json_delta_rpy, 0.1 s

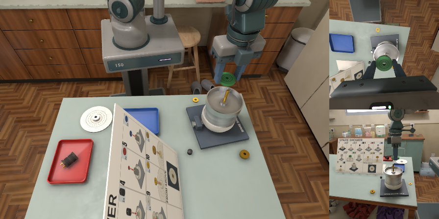R 512 234 221, 1 0 -100, -2 100 0, 47. Base. Camera 892 -24 627, -59 13 -80, 20 98 1

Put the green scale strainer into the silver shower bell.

{"arm": {"position": {"x": 2.0, "y": 2.4, "z": -5.2}, "grip": 0.39}}
